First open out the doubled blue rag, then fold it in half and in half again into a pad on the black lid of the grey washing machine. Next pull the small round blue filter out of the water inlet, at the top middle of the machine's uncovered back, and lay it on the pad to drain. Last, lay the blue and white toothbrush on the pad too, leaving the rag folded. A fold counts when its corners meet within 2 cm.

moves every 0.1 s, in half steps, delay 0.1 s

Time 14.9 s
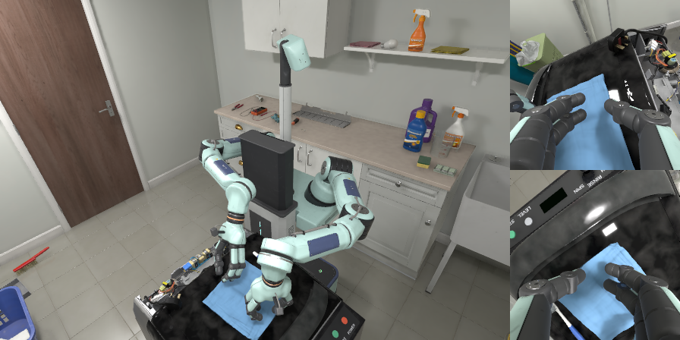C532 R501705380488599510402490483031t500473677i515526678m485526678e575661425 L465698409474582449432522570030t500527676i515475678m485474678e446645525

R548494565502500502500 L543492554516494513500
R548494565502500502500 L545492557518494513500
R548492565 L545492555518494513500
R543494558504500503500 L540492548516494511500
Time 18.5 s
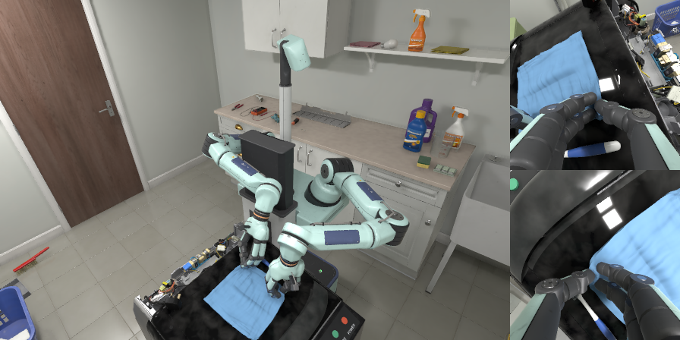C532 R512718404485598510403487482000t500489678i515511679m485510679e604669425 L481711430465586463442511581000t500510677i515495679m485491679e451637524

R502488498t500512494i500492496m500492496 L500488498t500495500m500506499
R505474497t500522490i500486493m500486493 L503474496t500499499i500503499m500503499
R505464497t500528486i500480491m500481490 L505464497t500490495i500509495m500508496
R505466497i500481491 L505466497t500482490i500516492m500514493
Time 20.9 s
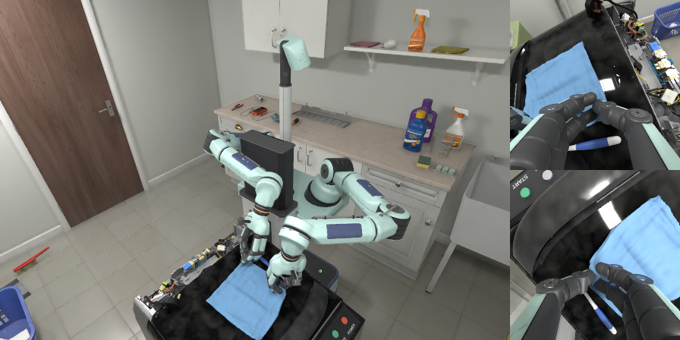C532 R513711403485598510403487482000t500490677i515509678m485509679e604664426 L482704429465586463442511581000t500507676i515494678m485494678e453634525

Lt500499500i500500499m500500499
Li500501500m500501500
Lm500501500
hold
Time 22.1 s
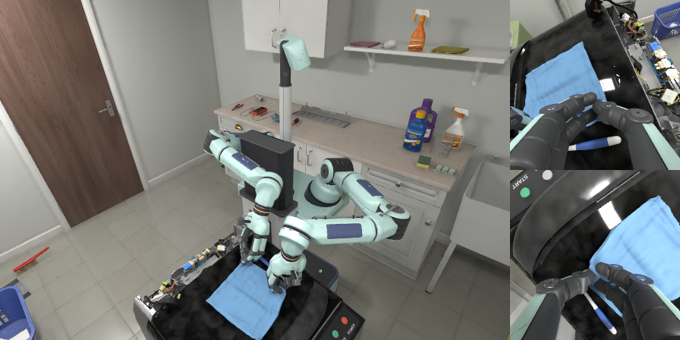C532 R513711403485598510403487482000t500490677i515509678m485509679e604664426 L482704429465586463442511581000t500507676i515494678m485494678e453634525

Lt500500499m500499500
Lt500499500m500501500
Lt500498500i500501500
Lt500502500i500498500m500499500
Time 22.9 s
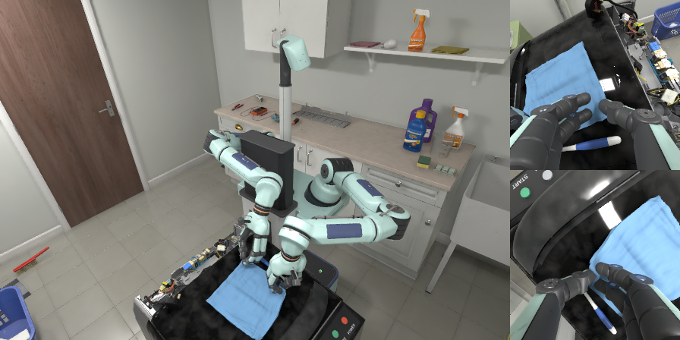C532 R513711403485598510403487482000t500490677i515509678m485509679e604664426 L482704429465586463442511581018t500521677i515480678m485480678e453634525

Li500492500m500492500
hold
Lt500501500
L502502500500496502500
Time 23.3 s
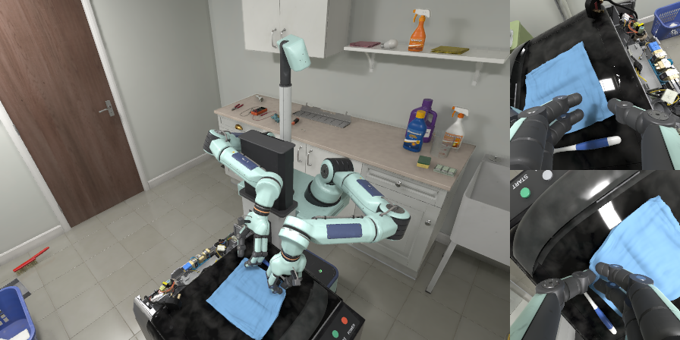C532 R513711403485598510403487482000t500490677i515509678m485509679e604664426 L482704429465586463442511581042t500533677i515469678m485469678e453634525

L502504500501488506500
L504508501503480509500
L506510501502472511500
L506512501502470513500
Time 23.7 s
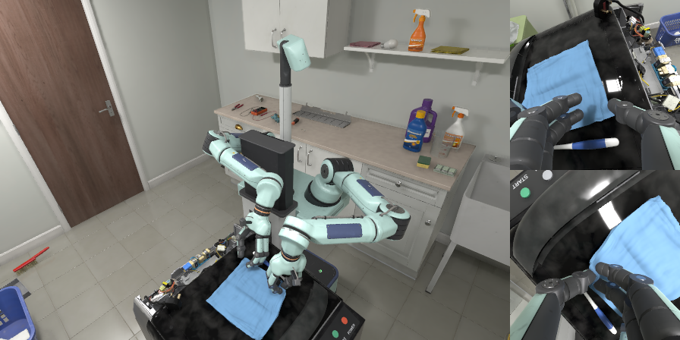C532 R513711403485598510403487482000t500490677i515509678m485509679e604664426 L483705429465585460433507574042t500533677i515469678m485469678e452635525

L506512501502472513500
L504514501500476510500
L504516503501482506500
L500516502501490504500
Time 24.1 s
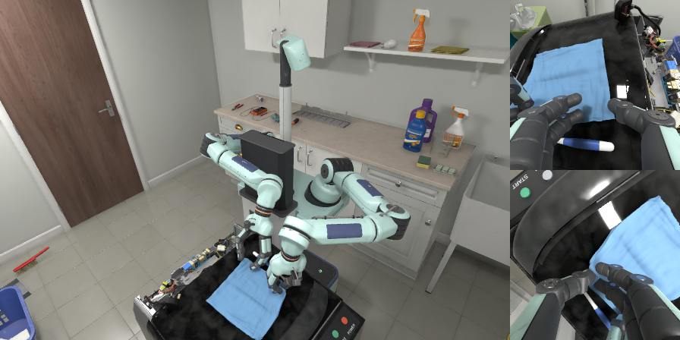C532 R513711403485598510403487482000t500490677i515509678m485509679e604664426 L484708429467582454420501560042t500533677i515469678m485469678e449638526

L500516502
L500514502
L498512502
hold
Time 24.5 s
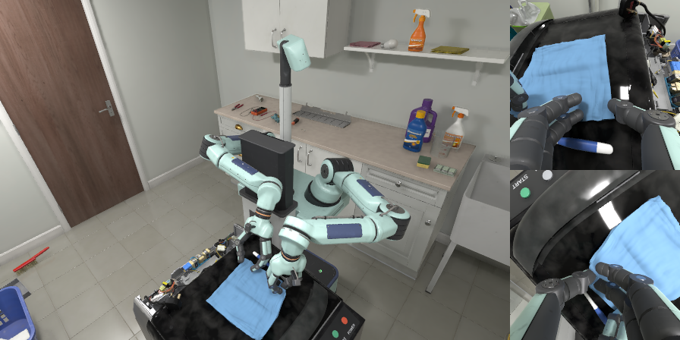C532 R513711403485598510403487482000t500490677i515509678m485509679e604664426 L484711429467582454418499557042t500533677i515469678m485469678e447640526

L500502502
hold
hold
L500502500m500501500
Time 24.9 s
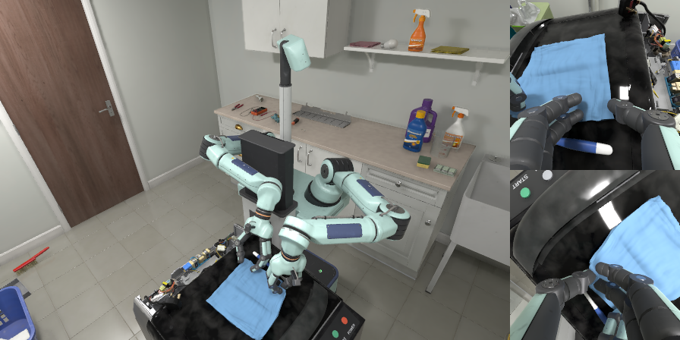C532 R513711403485598510403487482000t500490677i515509678m485509679e604664426 L484711429467582454418499557042t500533677i515469678m485469678e447640526

L502502498498502498500t500496500i500504500m500504500
L504502499t500495500i500505500m500505500
L506502499498504498500m500505500
R500498500 L507502497497506495500t500495500i500505500m500505500
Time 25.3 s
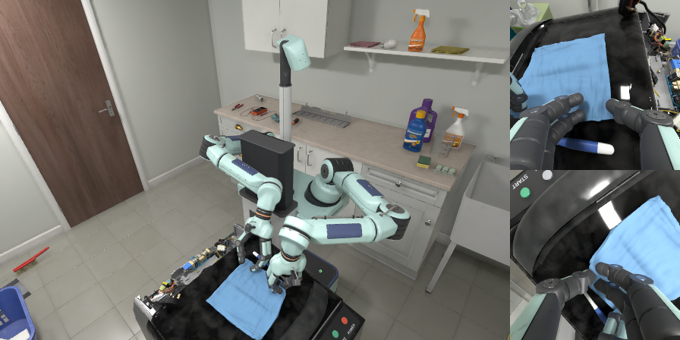C532 R513711403485598510403487482000t500490677i515509678m485509679e604664426 L484711429467582453419500558034t500529676i515472678m485472678e447640526

L507502497497506495500t500495500i500505500m500505500
L504502499497506495500i500505500m500505500
L504502499497508495500t500496500i500505500m500505500
L505502497497508495500t500496500i500505500m500505500
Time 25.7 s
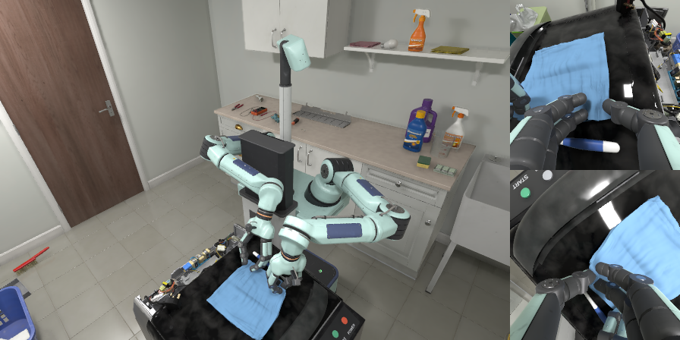C532 R513711403485598510403487482000t500490677i515509678m485509679e604664426 L486712429467582453422504562023t500524676i515478678m485478678e448640525

L505502497497508495500t500496500i500505500m500505500
L504502499497510495500t500496500i500505500m500505500
L504500499497512493500t500496500i500505500m500505500
L507500497495512493500t500496501i500505500m500505500
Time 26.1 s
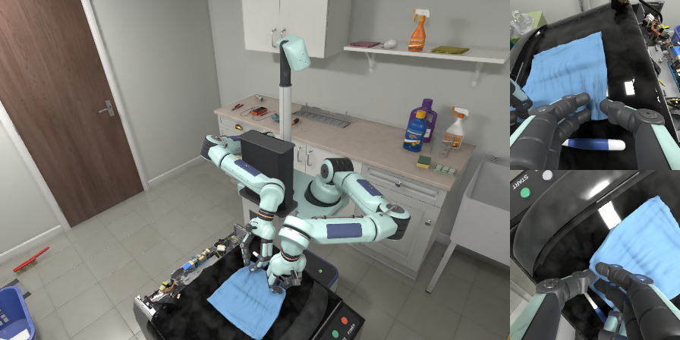C532 R513711403485598510403487482000t500490677i515509678m485509679e604664426 L487712428467582454427509567013t500519676i515483678m485483678e449640524

L505502497493514493500t500496500i500505500m500506500
L504502499493514491500t500495500i500505500m500505500
L504502501495510493500t500495500i500505500m500506500
Lt500495500i500505500m500506499
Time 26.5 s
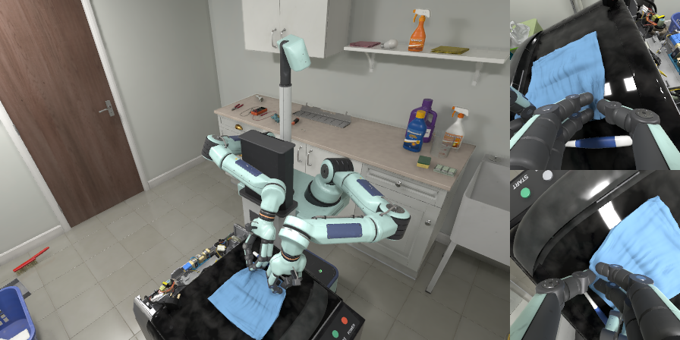C532 R513711403485598510403487482000t500490677i515509678m485509679e604664426 L488712428467582453434516574003t500514677i515489678m485488679e450639524

L502500500500502500500t500495500i500505500m500507499
Lt500494500i500505500m500503499
Lt500493499i500505500
L498500500t500493497i500504498m500508497
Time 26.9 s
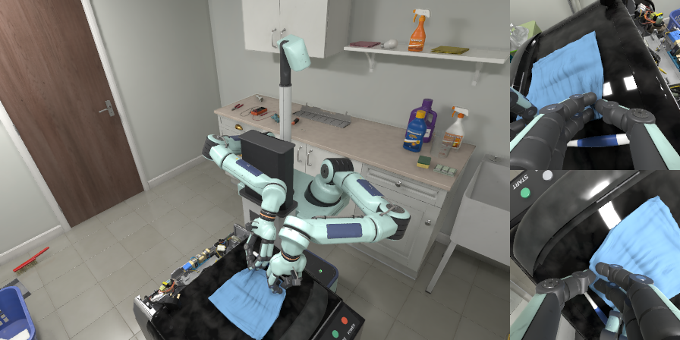C532 R513711403485598510403487482000t500490677i515509678m485509679e604664426 L488712428467582453435516575000t500511678i515495678m485488680e451639524

L500488498t500485492i500510495m500517493
L503472496t500477488i500516492m500524490
L505464495t500476487i500517492m500524489
L505466497
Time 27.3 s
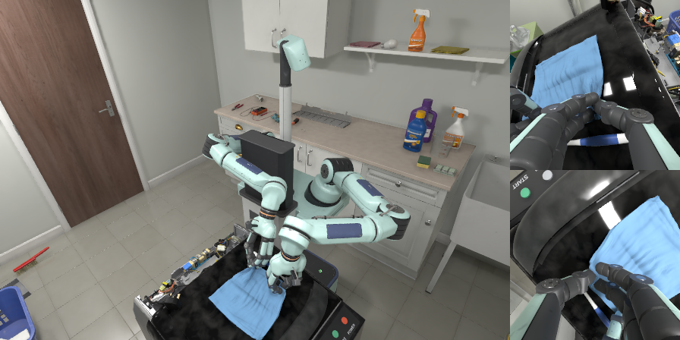C532 R513711403485598510403487482000t500490677i515509678m485509679e604664426 L488709427467582453435516575000t500508677i515498677m485489680e451638524

L502478498
hold
hold
hold
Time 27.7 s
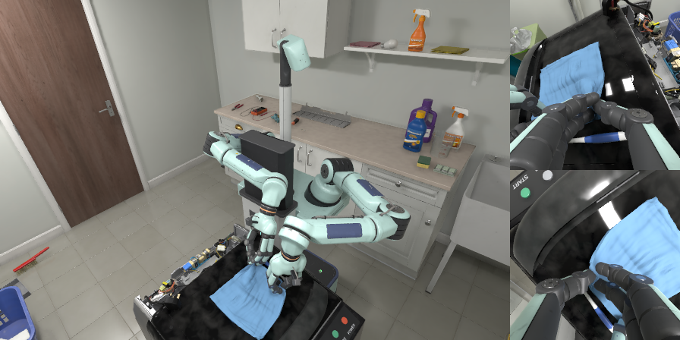C532 R513711403485598510403487482000t500490677i515509678m485509679e604664426 L489705427467582454435516575000t500508677i515499677m485490680e453635524

R501494506 L501494504
R502488513 L502488513
R503478519 L503478519
R502472523e506486503 L502474523
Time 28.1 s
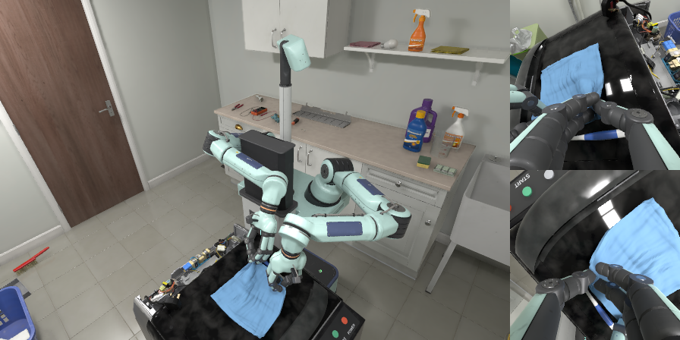C532 R513709405485598510403487482000t500490677i515509678m485509679e605663426 L489703428467582453435516574000t500508677i515499677m485490680e452634525

R504470525e509480506 L504472525
R504470525e507478505 L501472527
R503468527e509472508 L501470527
R502470525 L502472525
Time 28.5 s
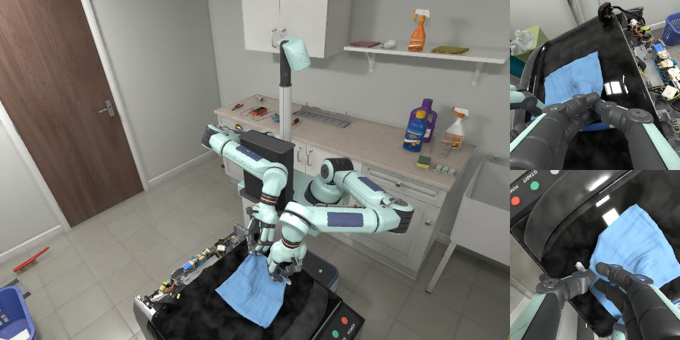C532 R514703410485598510403487482000t500490677i515509678m485509679e606658427 L490697434467582453435516574000t500508677i515499677m485490680e451629529

R502478521 L502478521
R502482514 L504484515
L501492506
L500498502
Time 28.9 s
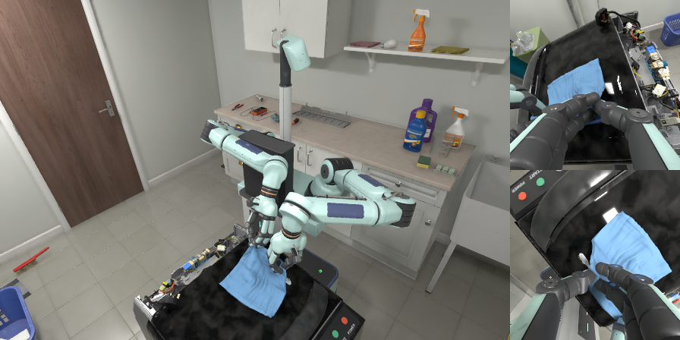C532 R514698414485598510403487482000t500490677i515509678m485509679e608653428 L490693437467582453435516574000t500508677i515499677m485490680e451625532

R500500500
hold
hold
R496502489 L493502491
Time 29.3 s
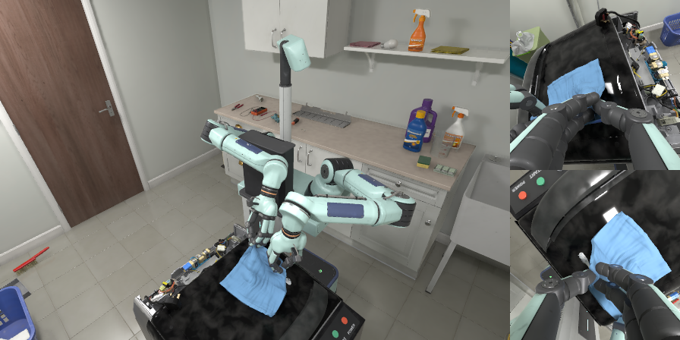C532 R514698414485598510403487482000t500490677i515509678m485509679e608653428 L490693437467582453435516574000t500508677i515499677m485490680e451625532

R492506476 L483504479498498498500
R486512461 L474510465497496495500
R482514454500500498500 L469512458495496495500
R480516452 L467514456495496495500
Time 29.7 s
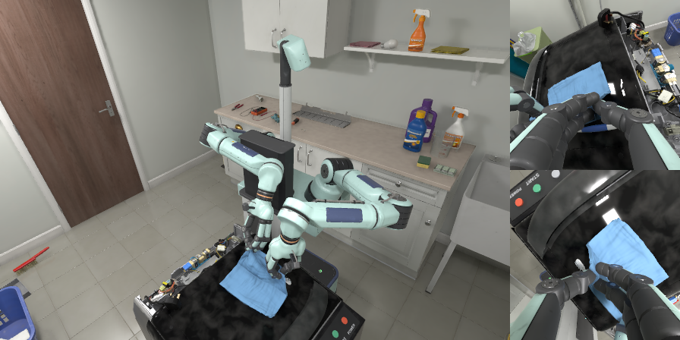C532 R512700408485598511402487482000t500490677i515509678m485509679e605654427 L486694432470582452435518573000t500508676i515499677m485490680e449628531

R482520452498500498500 L467520456495496495500
R482528454498500498500 L467524458494496497500
R481532458 L468530462494496497500
R482538462 L469534466496496497500
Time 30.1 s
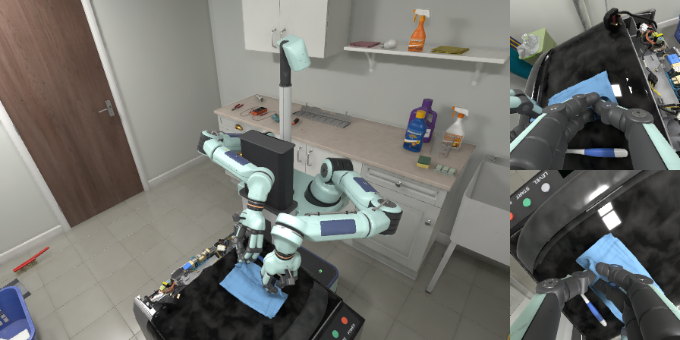C532 R508705398487599511402489482000t500490677i515509678m485509679e597658425 L480699423473582449433523571000t500507676i515499677m485489680e445636529

R483540467498500498500e471538493 L471536469496496497500
R488534474 L476532476
R491524480 L481524482
R498512489 L489510492
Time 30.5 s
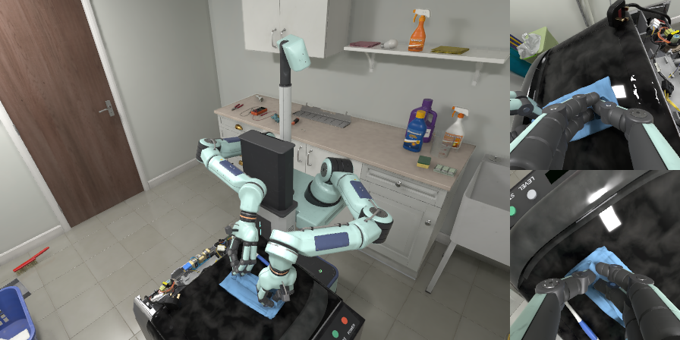C532 R505712392488599511402490482000t500490677i515509678m485509679e590665424 L474706416476581447432525569000t500507676i515499677m485489680e442644528

L496504499
hold
hold
R502500498500500500500
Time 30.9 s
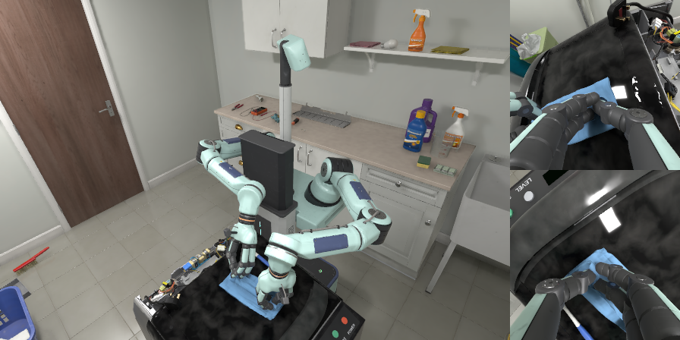C532 R504713391488599511402490482000t500490677i515509678m485509679e589666424 L474707415476581447432525569000t500507676i515499677m485489680e442646527

hold
hold
Rt500522488i500484492m500484492 Lt500482489i500511493m500520490
Rt500507494i500497496m500497496 Lt500496496i500497498m500506495
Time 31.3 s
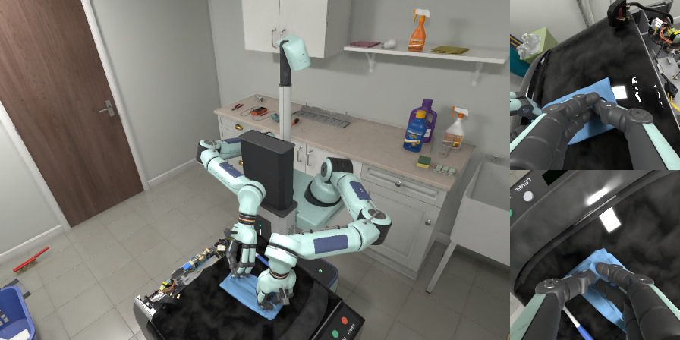C532 R504714391488599511402490482000t500490677i515509678m485509679e589666424 L474707415476581446432525569000t500507676i515499677m485489680e442646527

Rt500489499i500511500m500511499 L498498502500500500500t500514500i500484501m500491498
Rt500483500i500515500m500516500 Lt500519501i500478502m500486499
R502498502t500481501i500516501m500517501 Lt500520502i500481502m500485500
Rt500490501i500509501m500509501 Lt500511501i500488501m500491501
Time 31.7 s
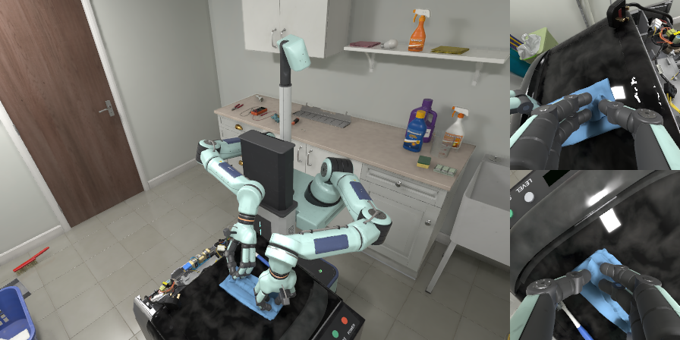C532 R505714391488599511402490482013t500482676i515517678m485517677e589666424 L473707416476581446432526569010t500517676i515486677m485483678e442646527

Rt500497500m500503500 Lt500503500i500495500m500497500
hold
Rt500501500i500499500
hold
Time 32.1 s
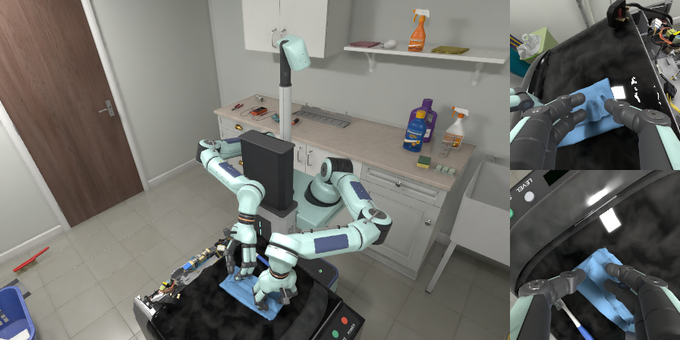C532 R505714391488599511402490482031t500472677i515526678m485526678e589666424 L473707416476581446432525569030t500527677i515475678m485475678e442646527

hold
hold
R502494500 L502494502
R506484503 L506484503
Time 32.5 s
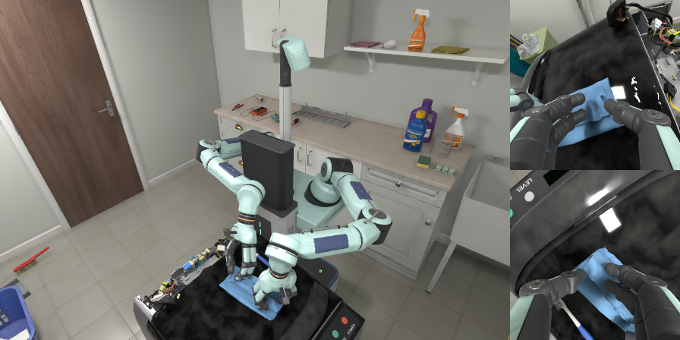C532 R505713391488599511402490482030t500473677i515525678m485526678e589666424 L473707416476581447432525569030t500527677i515475678m485475678e442646527

R510474504500502500500 L509470508
R513466506500506502500 L509460516500498500500
R511466504499512504500 L492452533500496502500
R508472503497520506500 L468450557499494504500
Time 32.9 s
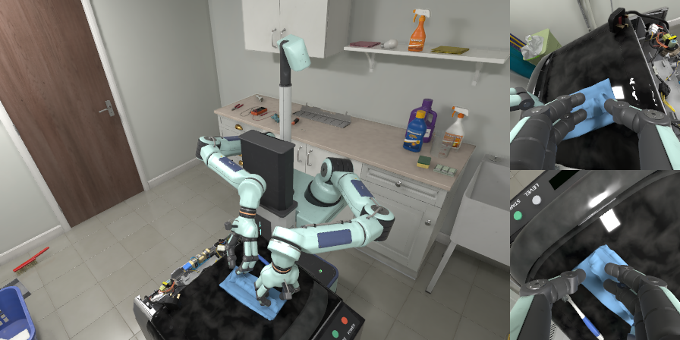C532 R507708392487599511402489485030t500473677i515525678m485526678e591663424 L475700418477581446431526568030t500527677i515475678m485475678e442642529

R502480502497524506500 L444450578501490504500
R500486502497530506500 L429452591501488504500
R498490500499532508500 L422454600501486504500
R498492500498534510500 L419454602501486504500
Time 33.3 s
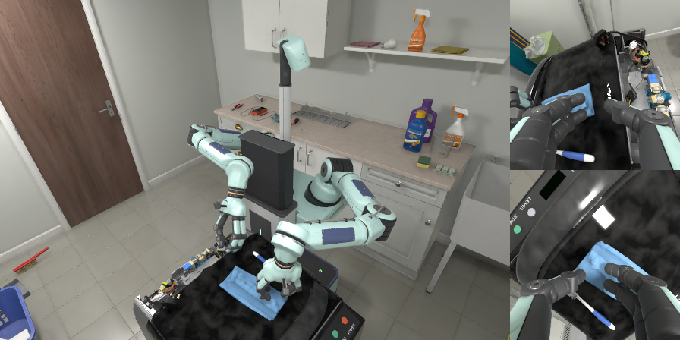C532 R507704392485598512401484505030t500473677i515525678m485526678e592662424 L463689435478580444426523563030t500527677i515474678m485475678e431635545

R498492502496534510500 L419452602503486505500e444484622
R498492500494536509500e498506498 L417452601503488507500
R496494499497536508500e500500502 L420454600501488506500
R498494500497534508500 L422454598501488504500
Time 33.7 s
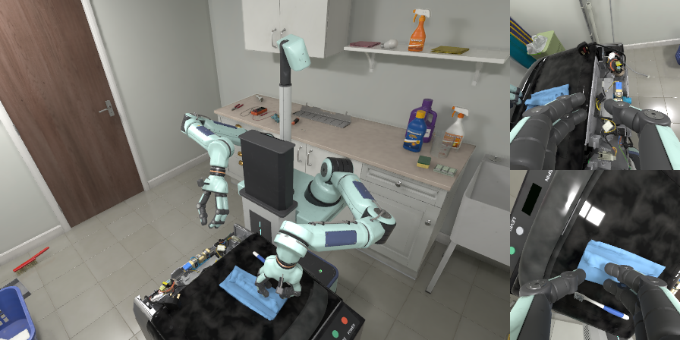C532 R507702392482597514407478530030t500473677i515525678m485526678e592666424 L446679456480579442419520555030t500527677i515474678m485475678e419630571

R498494500497530508500e500502500 L422454598503486505500
R498494500499524508500 L420452600503486505500
R498498500499516504500e504496503 L425458593501488504500
L441468573501492504500
